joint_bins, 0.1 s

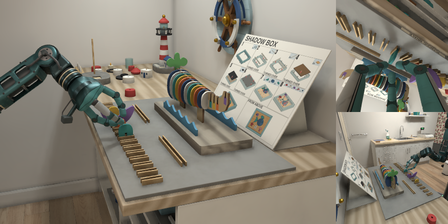R joints -53 -1 122 -45 -83 -77, 408 288 73, 49 52 -70, -73 69 0, 21, tips 0 -19 152, 16 9 153, -17 10 153. Torso joints 655. Base. Camera 970 -478 406, -44 84 -32, 89 47 0

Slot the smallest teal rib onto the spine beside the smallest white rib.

128 128 124 128 131 131 28 128 127 129 131 130 130 126 129 130 128 128 128 128
